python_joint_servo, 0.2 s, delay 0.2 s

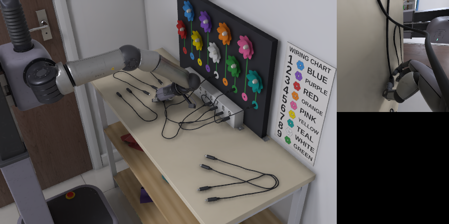R joints 100 5 -2 51 -140 89 -17, 516 -82 1, 15 61 -78, -95 30 5, 12, tips 13 22 90, 14 57 91, 5 36 62, -8 34 55. Torso joints 725. Base. Camera -89 -1319 1013, 36 70 -62, 87 -49 -6
arm.servo_j([1.737, 0.086, -0.034, 0.899, -2.451, 1.562, -0.291])
arm.gripper.move(0.012)
arm.move_thumb(0.013, 0.022, 0.090)
arm.move_index(0.014, 0.057, 0.091)
arm.move_middle(0.005, 0.036, 0.062)
arm.move_ring(-0.008, 0.034, 0.055)
torso.move(0.725)
base.move(0.000, 0.000, 0.000)

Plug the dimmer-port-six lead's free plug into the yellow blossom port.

arm.servo_j([1.732, 0.085, -0.034, 0.894, -2.451, 1.563, -0.289])
arm.gripper.move(0.006)
arm.move_thumb(0.014, 0.026, 0.091)
arm.move_index(0.015, 0.051, 0.091)
